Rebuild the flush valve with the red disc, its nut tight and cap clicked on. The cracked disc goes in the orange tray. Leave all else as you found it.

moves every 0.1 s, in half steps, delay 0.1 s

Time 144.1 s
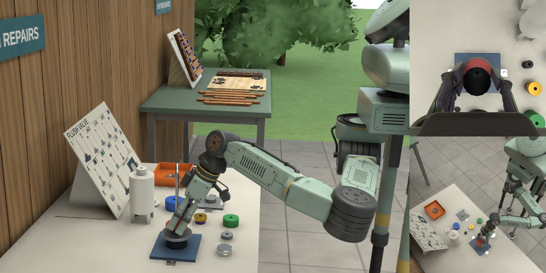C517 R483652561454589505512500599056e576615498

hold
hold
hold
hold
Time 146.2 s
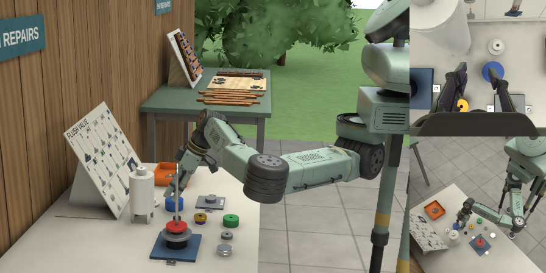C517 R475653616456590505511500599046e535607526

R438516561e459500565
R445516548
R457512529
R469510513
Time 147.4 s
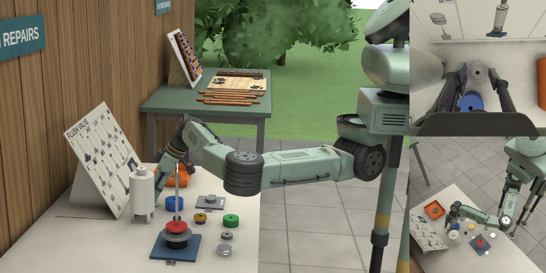C517 R460661630455589505512500599046e523610544

R500510500
R500506500
hold
hold
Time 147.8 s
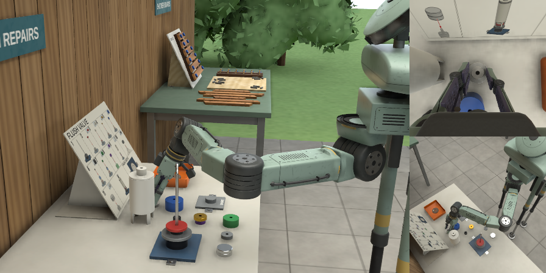C517 R460663630455589505512500599031e523612544

hold
hold
hold
R500478500
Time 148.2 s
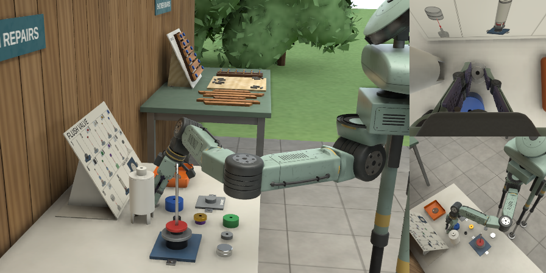C517 R460663630455589505512500599026e523612544

R500454500
R502430496e504458496
R503410490e506444495
R506402481500500500500e509448491
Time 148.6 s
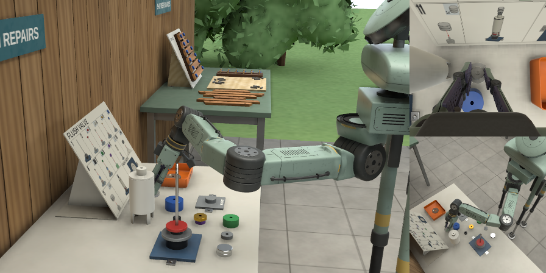C517 R460651629455589505512500599026e524607543

R509402475e514452484
R512406466
R513408458
R516414448
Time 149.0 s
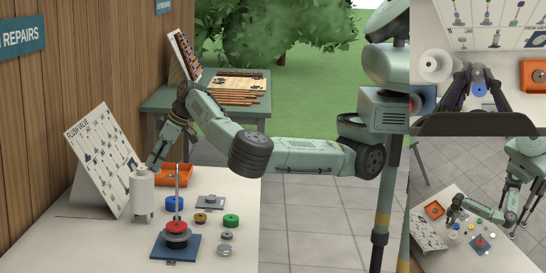C517 R462630623455589506512500599026e527597540

R519418439e532466462
R523428433e538466458
R526432427e543472453
R527440420e545480453
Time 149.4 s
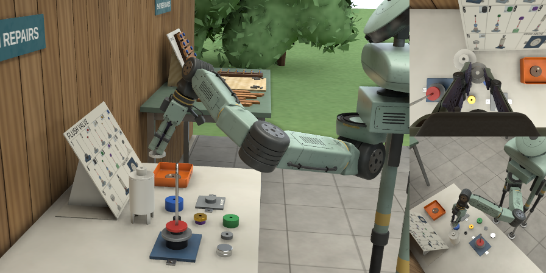C517 R467613609455589505512500599026e533590532

R527448417
R528454412
R530462408
R532470406e559504447
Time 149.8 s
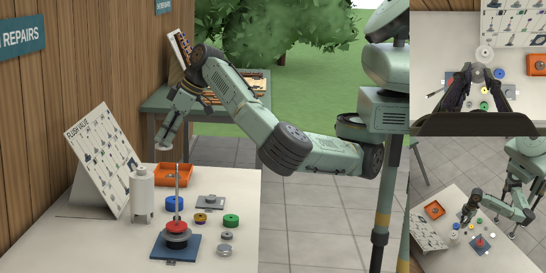C517 R473601591455589506512500599026e544587521

R532476406e563504449
R532484406e577490449
R530494410e577494453
R524504429e557510466
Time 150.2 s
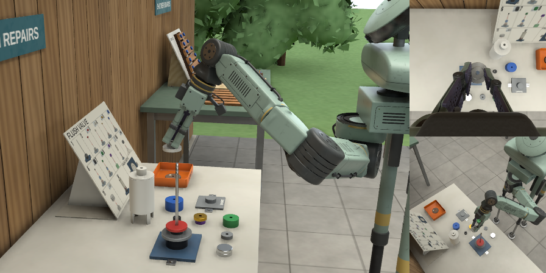C517 R480597570455589505512500599026e558587510

R517514452e536520476
R508520477
R501520494
R500514500
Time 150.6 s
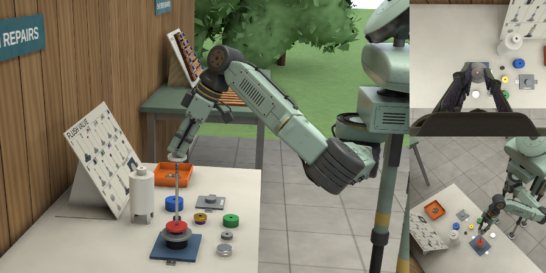C517 R483600561455589505512500599026e567590504

hold
hold
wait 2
R498504500
R498506500
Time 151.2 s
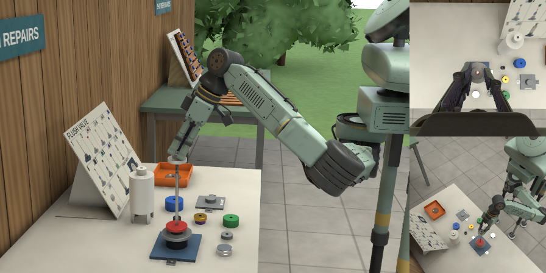C517 R483601561455589505512500599026e567591503

R500510500
R500510500
R500510500
R500512500
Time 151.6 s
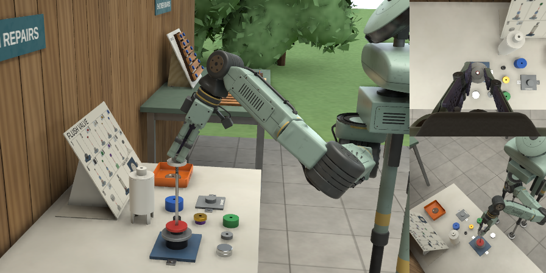C517 R483603561455589505512500599026e567592503

R502512500
R502512500
R500512500
R500510500
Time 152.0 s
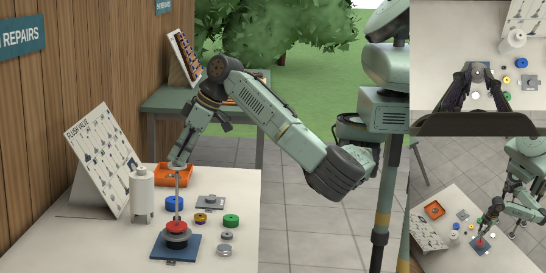C517 R483605561455589505512500599026e568594503

R500510500
R500510500
R500512500
R500512500
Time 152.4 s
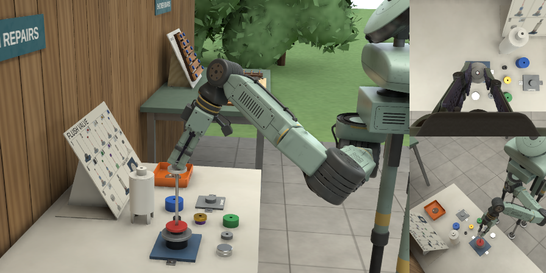C517 R483608561455589505512500599026e568596502

R500510500
R500508500
hold
hold
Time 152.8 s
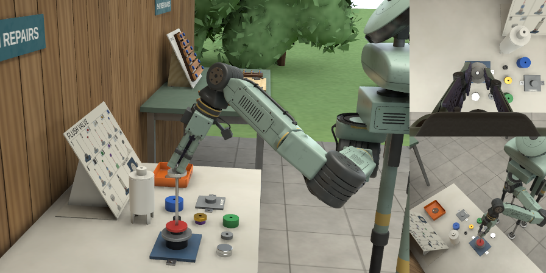C517 R483610561455589505512500599026e568597502

hold
R500518500e506504497
R500538500
R500556500
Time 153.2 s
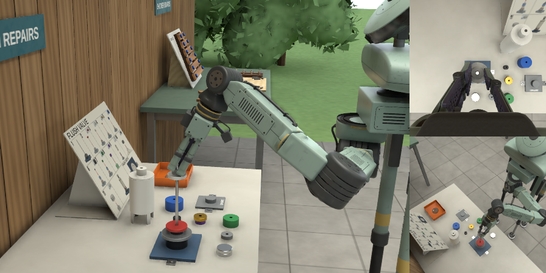C517 R483613561455589505511500599026e569598502

R500568500
R500574500e513538490
R500574500
R502574500
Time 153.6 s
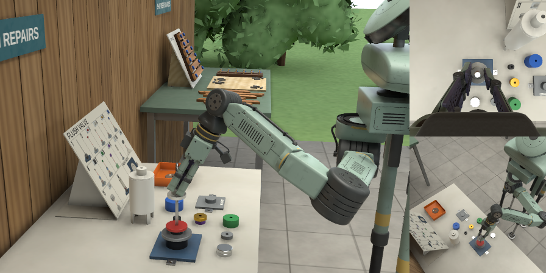C517 R483628561455589505511500599026e571606500

R500572500
R500560500
R502548500e510526497
R502532500e506514499
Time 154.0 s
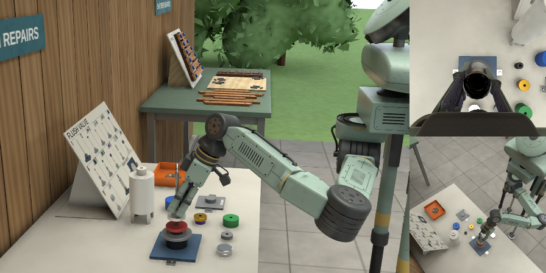C517 R483642561455589505512500599026e573615499

R500522500500500500520e504506500
R500512500e502504500
R500504500
hold
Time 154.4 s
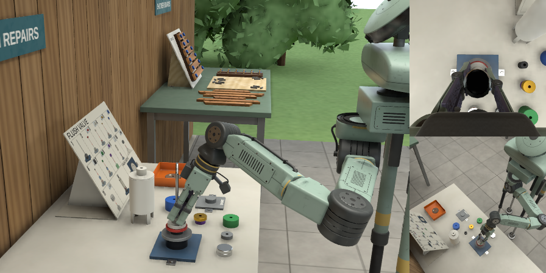C517 R483646561455589505512500599033e574617498

hold
hold
hold
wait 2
R522496500
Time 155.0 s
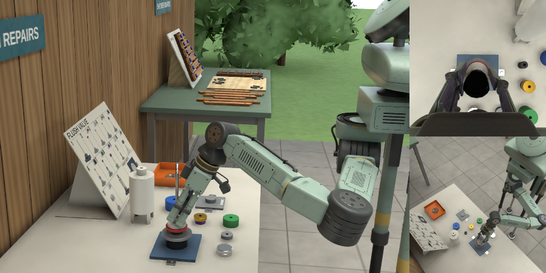C517 R483646561455589505512500599046e574617498

R547492505500500500512
R563492525
R568496551e508494497
R557508576e475486509
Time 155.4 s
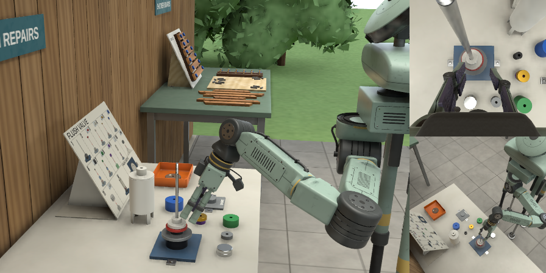C517 R494645565455589505511500599055e578618497

R537518597e440486521
R517526603e417484533
R505532600
R498536591
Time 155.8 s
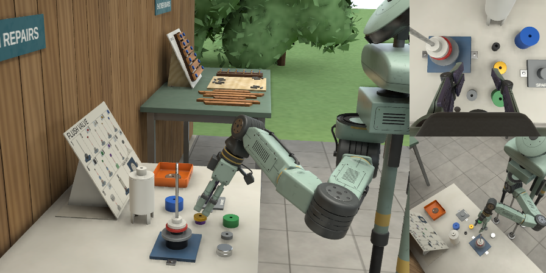C517 R501649586455589505511500599058e567615501

R494534573
R493530549
R495524525
R499514510
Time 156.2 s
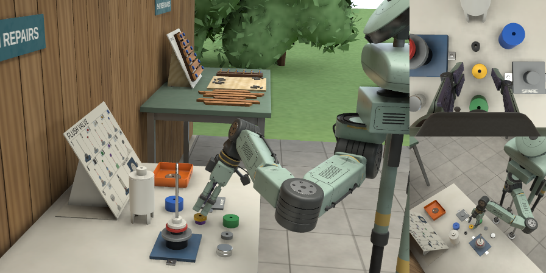C517 R499656599455589505511500599058e552616510

hold
hold
hold
R500510500
R500522500e504504498
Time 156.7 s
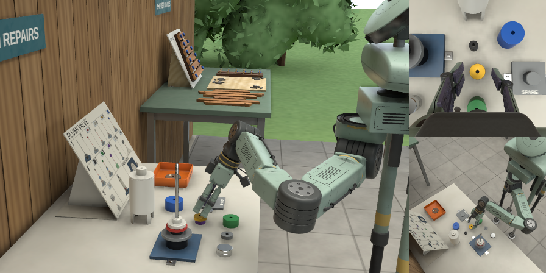C517 R499657600455589505512500599058e551617511

R500526500
R498522498
R500518498
R500512500500500500470
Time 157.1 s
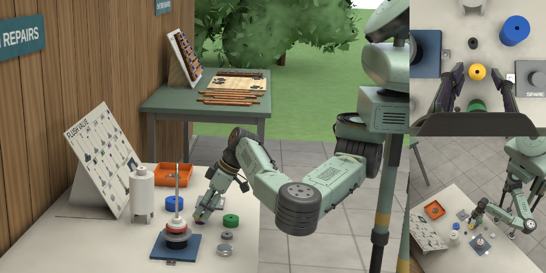C517 R499662600455589505512500599058e551619510

R500508500
R500504500
hold
hold
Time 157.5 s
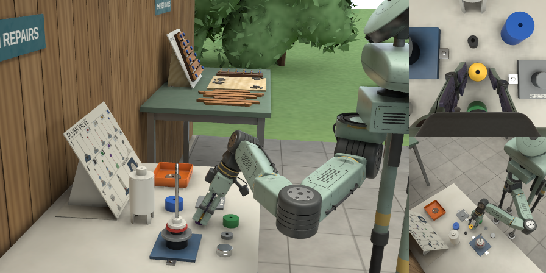C517 R499664600455589505512500599042e552620510

hold
hold
hold
hold
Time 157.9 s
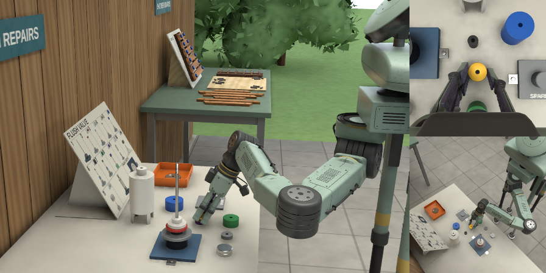C517 R499664600455589505512500599038e552620510

R500478500
R500450500
R497424494e496456500
R495406489
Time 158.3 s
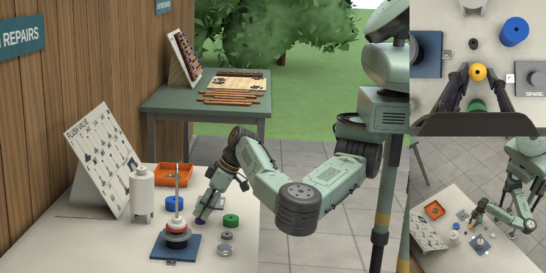C517 R499659600455589505512500599038e551618511

R492396481
R489398475
R486398465e515454492
R481404456e521458490
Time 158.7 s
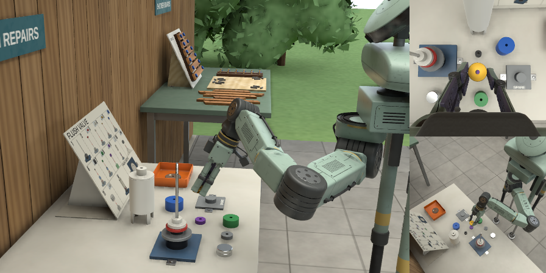C517 R498637596455589505512500599038e552607510

R478408448e525464487
R475412440e527468487
R472420431e531470487
R469426425e544454483
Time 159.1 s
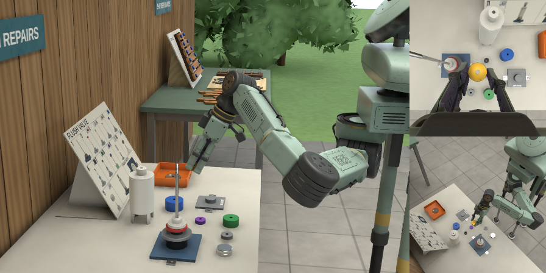C517 R493617585455589506512500599038e557599507

R469438421e545456485
R467448417e535480486
R472474433e519504490
R478496450e515510490
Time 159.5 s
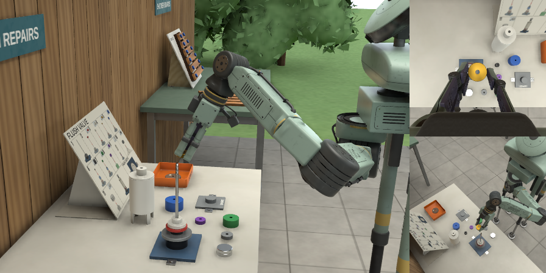C517 R487603568455589506512500599038e565592504

R489512475
R497518492
R500514500
hold
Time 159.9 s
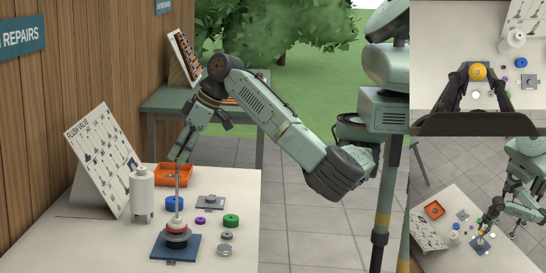C517 R484604561455589505512500599038e567594503

hold
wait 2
R500502500
R500506500
R500508500
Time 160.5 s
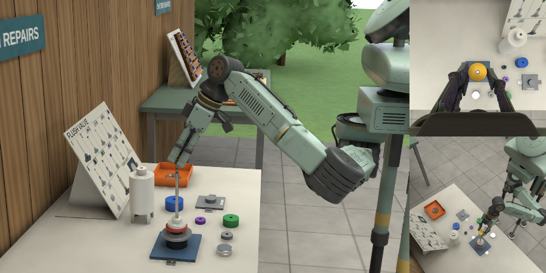C517 R484605561455589505512500599038e567595503

R500510500
R500512500
R500512500
R502510500
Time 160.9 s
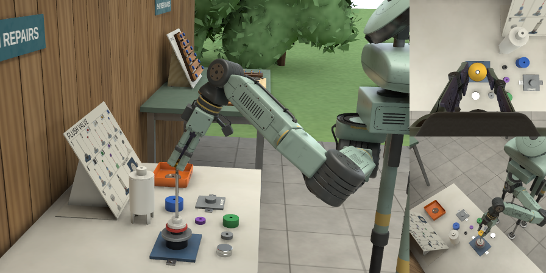C517 R484608561455589505512500599038e568596502

R502510500
R500510500
R500510500
R500510500
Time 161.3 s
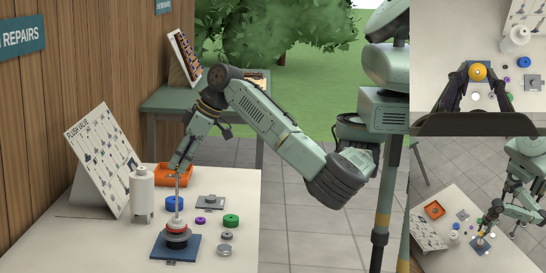C517 R484610561455589505512500599038e568598502

R500510500
R500512500
R500512500
R500510500
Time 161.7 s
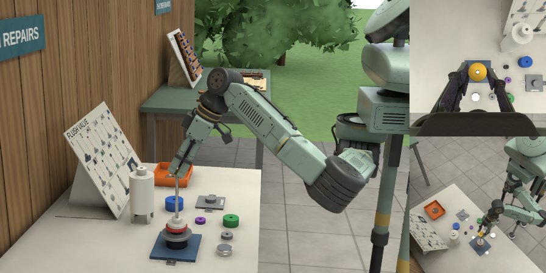C517 R484613561455589505512500599038e568600501

R500508500
hold
hold
hold
R500518500e504508498
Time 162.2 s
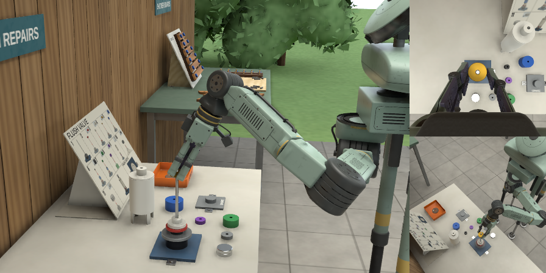C517 R484614561455589505512500599038e568601501

R500540500e509522493
R500560500e513534490
R502572500e515542490
R502578500e513544492
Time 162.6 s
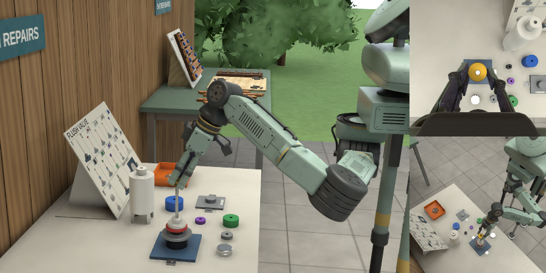C517 R484622561455589505512500599038e570605500

R500574500
R500568502
R500556502
R502538500
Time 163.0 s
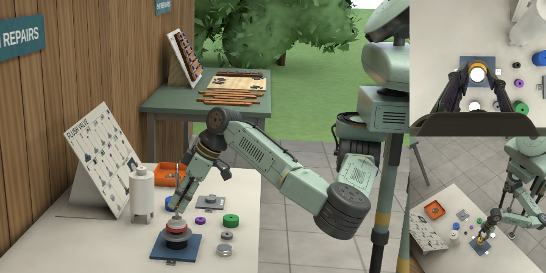C517 R484638561455589505512500599038e572615499

R502524500500500500520
R500512500
hold
hold
